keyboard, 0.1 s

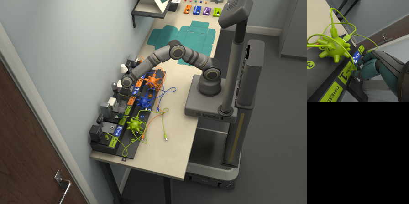R -272 1385 1059, -16 99 5, -28 0 -96, 1, tips 14 31 104, 15 50 105, 6 38 53. Base. Camera 1491, -5 77 64, 100 7 0

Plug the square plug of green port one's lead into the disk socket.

> a2 r2 w1 x1
